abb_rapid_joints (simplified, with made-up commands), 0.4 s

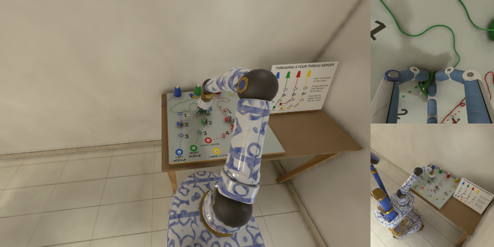R joints 23 39 25 96 -27 34 77, 622 -41 786, 28 0 -96, 45 -88 13, 16, tips 0 -16 133, 14 8 132, -14 8 133. Torso joints 412. Base. Head -6 51. Camera 15 142 1430, 62 -7 -78, -11 -99 0
MoveAbsJ [23.0,39.3,25.4,95.8,-26.7,34.0,77.3], v10, fine, tool0;
g_MoveTo 16.0;
Set_thumb [0.0,-16.3,132.6];
Set_index [13.6,7.6,132.1];
Set_middle [-14.1,8.0,132.6];
Set_torso [411.6];
Set_base [0.0,0.0,0.0];
Set_head [-6.5,51.4];

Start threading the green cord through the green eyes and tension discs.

g_MoveTo 11.4;
Set_thumb [0.0,-14.3,131.6];
Set_index [11.1,6.6,131.6];
Set_middle [-11.6,6.5,132.1];
Set_base [0.1,0.0,0.0];
Set_head [-6.4,51.4];
